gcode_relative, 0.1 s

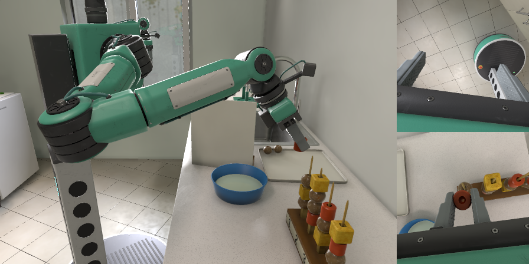R 285 -723 1159, 46 -33 -82, -58 -81 0, 24. L 442 514 1217, 0 0 -100, 0 -100 0, 110. Base. Camera -229 -1082 1409, 51 78 -36, 84 -55 -1

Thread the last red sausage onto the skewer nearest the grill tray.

T1 G91 G1 X7.2 Y-6.1 Z-2.2 A0.0 B0.0 C0.0 S21.8
